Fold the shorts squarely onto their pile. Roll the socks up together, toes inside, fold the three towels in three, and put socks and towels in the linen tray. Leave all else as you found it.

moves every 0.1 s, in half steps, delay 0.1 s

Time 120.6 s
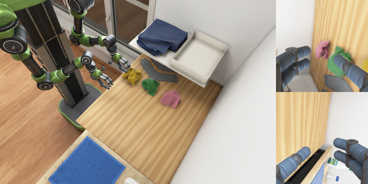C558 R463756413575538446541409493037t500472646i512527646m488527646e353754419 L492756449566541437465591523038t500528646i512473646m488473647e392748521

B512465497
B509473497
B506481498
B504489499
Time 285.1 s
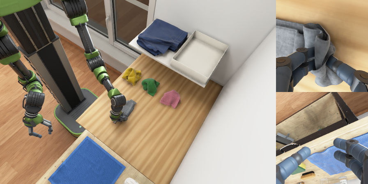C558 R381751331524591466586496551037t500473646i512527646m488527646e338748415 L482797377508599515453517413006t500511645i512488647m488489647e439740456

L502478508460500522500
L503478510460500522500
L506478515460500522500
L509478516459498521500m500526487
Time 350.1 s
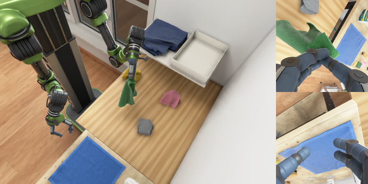C558 R409751333524591466586496551037t500473646i512527646m488527646e367748417 L503702401494587451488451414000t500504645i512503644m488493648e478739467

hold
hold
hold
hold
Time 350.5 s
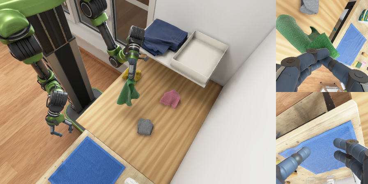C558 R409751333524591466586496551037t500473646i512527646m488527646e367748417 L503702401494587451488451414000t500504645i512503644m488493648e478739467

hold
hold
hold
hold
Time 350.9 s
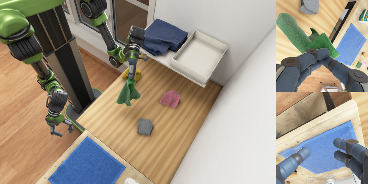C558 R409751333524591466586496551037t500473646i512527646m488527646e367748417 L503702401494587451488451414000t500504645i512503644m488493648e478739467

hold
hold
hold
hold
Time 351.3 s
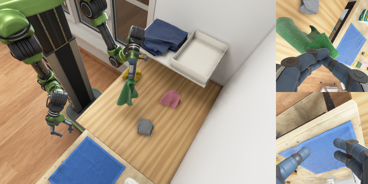C558 R409751333524591466586496551037t500473646i512527646m488527646e367748417 L503702401494587451488451414000t500504645i512503644m488493648e478739467

hold
hold
hold
hold
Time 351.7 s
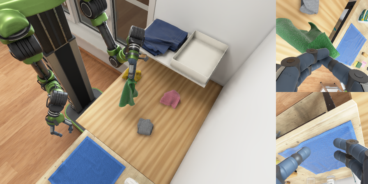C558 R409751333524591466586496551037t500473646i512527646m488527646e367748417 L503702401494587451488451414000t500504645i512503644m488493648e478739467

hold
hold
hold
hold
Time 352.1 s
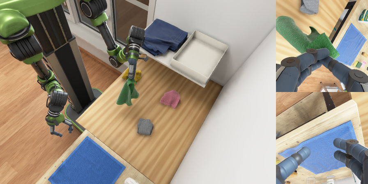C558 R409751333524591466586496551037t500473646i512527646m488527646e367748417 L503702401494587451488451414000t500504645i512503644m488493648e478739467

hold
hold
hold
hold
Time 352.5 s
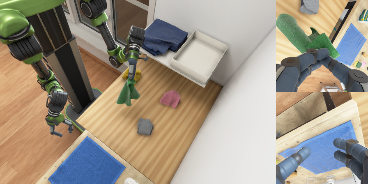C558 R409751333524591466586496551037t500473646i512527646m488527646e367748417 L503702401494587451488451414000t500504645i512503644m488493648e478739467

hold
hold
hold
hold
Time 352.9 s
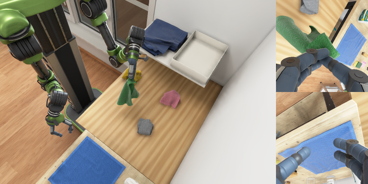C558 R409751333524591466586496551037t500473646i512527646m488527646e367748417 L503702401494587451488451414000t500504645i512503644m488493648e478739467

hold
hold
hold
hold
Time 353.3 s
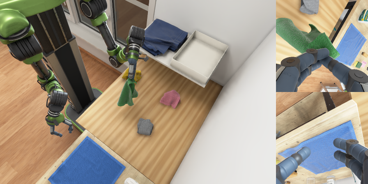C558 R409751333524591466586496551037t500473646i512527646m488527646e367748417 L503702401494587451488451414000t500504645i512503644m488493648e478739467

hold
hold
hold
hold
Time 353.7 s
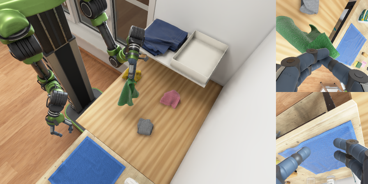C558 R409751333524591466586496551037t500473646i512527646m488527646e367748417 L503702401494587451488451414000t500504645i512503644m488493648e478739467

hold
hold
hold
hold
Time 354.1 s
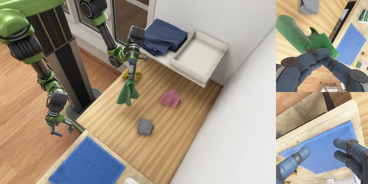C558 R409751333524591466586496551037t500473646i512527646m488527646e367748417 L503702401494587451488451414000t500504645i512503644m488493648e478739467

hold
hold
hold
hold
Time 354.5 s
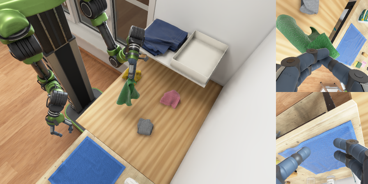C558 R409751333524591466586496551037t500473646i512527646m488527646e367748417 L503702401494587451488451414000t500504645i512503644m488493648e478739467

hold
hold
hold
hold
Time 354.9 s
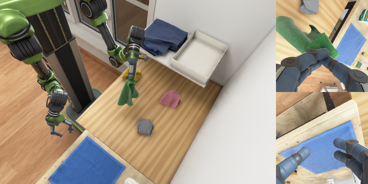C558 R409751333524591466586496551037t500473646i512527646m488527646e367748417 L503702401494587451488451414000t500504645i512503644m488493648e478739467

hold
hold
hold
hold
hold
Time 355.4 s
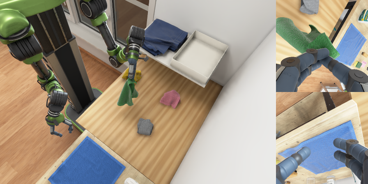C558 R409751333524591466586496551037t500473646i512527646m488527646e367748417 L503702401494587451488451414000t500504645i512503644m488493648e478739467

hold
hold
hold
hold
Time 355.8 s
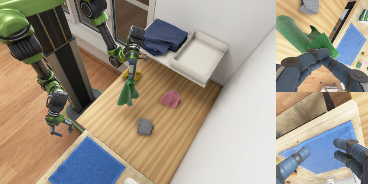C558 R409751333524591466586496551037t500473646i512527646m488527646e367748417 L503702401494587451488451414000t500504645i512503644m488493648e478739467

hold
hold
hold
L509504504500498500500
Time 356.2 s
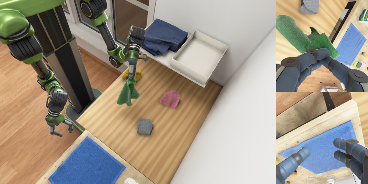C558 R409751333524591466586496551037t500473646i512527646m488527646e367748417 L503702401494587451488451414000t500504645i512503644m488493648e478739467

L524510505500496500500
L541522507502492499500
L553530509503490501500
L561536512504488500500
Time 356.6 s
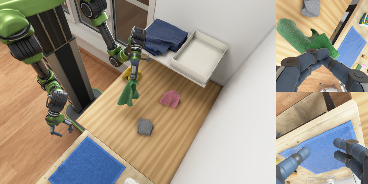C558 R409751333524591466586496551037t500473646i512527646m488527646e367748417 L508705401495587452491451413000t500504645i512503644m488493648e478740469

L564538512504488500500
L564540512506488499500
L563542511506486499500
L559546511506484499500
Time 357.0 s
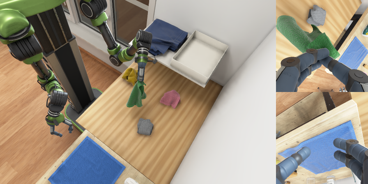C558 R409751333524591466586496551037t500473646i512527646m488527646e367748417 L519712403498589454497454411000t500504645i512503644m488493648e478741471

L551552508508482498500
L528560505506484499500
L503566501506486499500
L476564498
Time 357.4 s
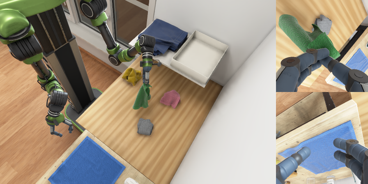C558 R409751333524591466586496551037t500473646i512527646m488527646e367748417 L525724404503591458506458409000t500504645i512503644m488493648e474743474

L455558493503496498500
L445554492503500498500
L442554491504500500500
L442554491507502501500
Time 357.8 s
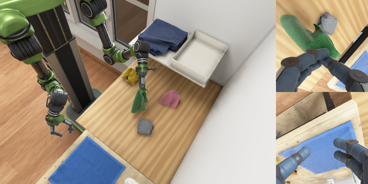C558 R409751333524591466586496551037t500473646i512527646m488527646e367748417 L518732403504592460506460409000t500504645i512503644m488493648e464746479

L441554489507502501500
L441552489507502501500
L441552489
L440550490504502500500
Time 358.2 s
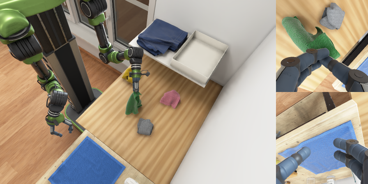C558 R409751333524591466586496551037t500473646i512527646m488527646e367748417 L509741401503593464505464407000t500504645i512503644m488493648e455748483

L440552490504502500500
L440550490505502502500
L440552490505502502500
L441552489505502502500
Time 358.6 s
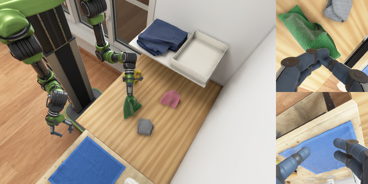C558 R409751333524591466586496551037t500473646i512527646m488527646e367748417 L499750399502594467505467406000t500504645i512503644m488493648e448749489

L441552489506504499500
L441552492506504499500
L440552490507504501500
L441552492507506501500
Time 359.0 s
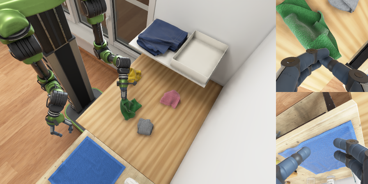C558 R409751333524591466586496551037t500473646i512527646m488527646e367748417 L489759397502596470503470405000t500504645i512503644m488493648e444749494

L442552491507506501500
L442554491507506501500
L442552491507506501500
L441554492507506501500
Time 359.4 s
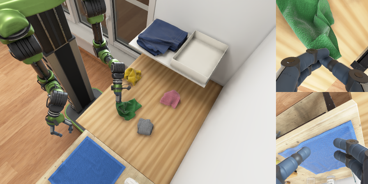C558 R409751333524591466586496551037t500473646i512527646m488527646e367748417 L479768395501597475500475403000t500504645i512503644m488493648e442749498

L440552490509506500500
L441552489509506500500
L441552489509508500500
L442552491509508500500
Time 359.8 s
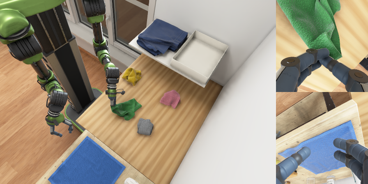C558 R409751333524591466586496551037t500473646i512527646m488527646e367748417 L469778392500598481495481402000t500504645i512503644m488493648e442749499

L441552492509510500500
L440550490509510500500
L440550490509512500500
L440550490509514500500
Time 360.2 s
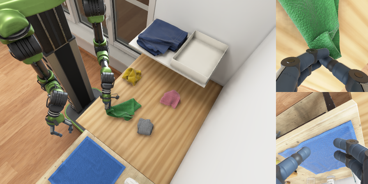C558 R409751333524591466586496551037t500473646i512527646m488527646e367748417 L460786391500599486490486402000t500504645i512503644m488493648e443749499

L440550490509514500500
L438550491509516500500
L440548490511516499500
L448542493510514497500
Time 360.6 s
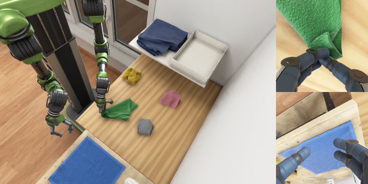C558 R409751333524591466586496551037t500473646i512527646m488527646e367748417 L450795389499600492481492402000t500504645i512503644m488493648e444749496

L460532495508512498500
L476518498
hold
hold
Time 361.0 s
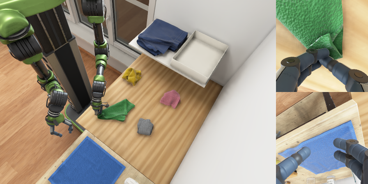C558 R409751333524591466586496551037t500473646i512527646m488527646e367748417 L445799388500600495476495403000t500504645i512503644m488493648e445749494

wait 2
L498500501
Lt500472481i500517490
Lt500482488i500507494m500519489
Lt500504498i500488501m500499496
Lt500520501i500477502m500484498
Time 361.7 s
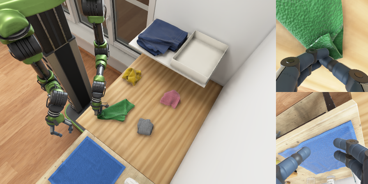C558 R409751333524591466586496551037t500473646i512527646m488527646e367748417 L445799388500600495476495403000t500504644i512500644m488493648e445749494

Lt500523502i500480503m500481499
Lt500522502i500481502m500482500
Lt500509500m500492500
Lt500502500m500498500
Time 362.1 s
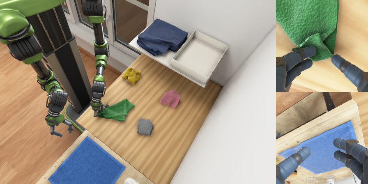C558 R409751333524591466586496551037t500473646i512527646m488527646e367748417 L445799388500600495476495403034t500527646i512479646m488475646e445749494

Lt500498500
Li500497501
Lt500499500
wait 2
L499484503
L502466503500502500500
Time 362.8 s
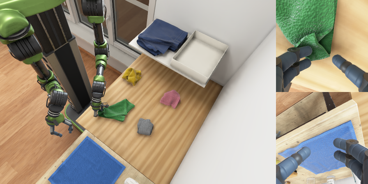C558 R409751333524591466586496551037t500473646i512527646m488527646e367748417 L445799388500600495476495403034t500526645i512475647m488475646e445749494

L506442506500504500500
L515428510500508500500i500501500
L534428511502510499500i500501500
L554438511503512498500
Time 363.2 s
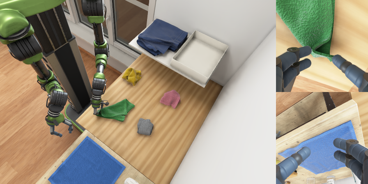C558 R409751333524591466586496551037t500473646i512527646m488527646e367748417 L447789389500600495473495404033t500526645i512475647m488475646e445749493

L570452507504512500500
L581462505504510500500
L585470505503510498500
L587472504503508498500
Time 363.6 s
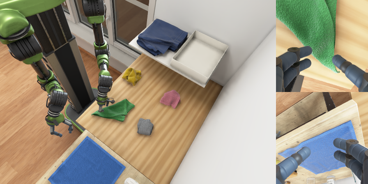C558 R409751333524591466586496551037t500473646i512527646m488527646e367748417 L460781390500600498467498406033t500526645i512476647m488475646e446749489

L588476506503508498500
L590480505503508498500
L590484505503508498500
L591488502503508498500
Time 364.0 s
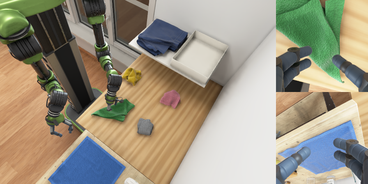C558 R409751333525591466586496551037t500473646i512527646m488527646e367748417 L475778391500600500462500407033t500526645i512476647m488475646e449749483

L591492502503508498500
L592496501503508498500
L592496501503508498500
L591498502503508498500
